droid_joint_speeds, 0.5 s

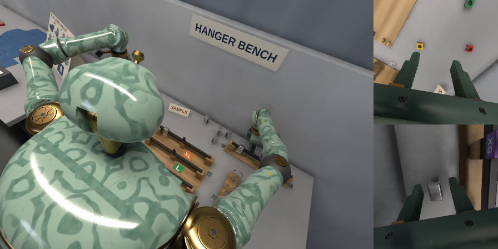R joints 92 25 -94 49 -135 101 78, 655 -305 37, 3 -24 -97, -99 -14 0, 42. L joints 113 72 -90 104 140 -125 11, 463 398 211, 0 0 -100, 91 40 0, 50. Torso joints 266. Base. Camera 1 -184 751, 59 26 -76, 54 -83 14

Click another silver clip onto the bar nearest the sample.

[0.00, 0.00, 0.00, 0.01, 0.00, 0.00, 0.00, 1.00, 0.00, 0.00, 0.00, 0.00, 0.00, 0.00, 0.00, 0.54, 0.000, 0.000, 0.000, 0.000]
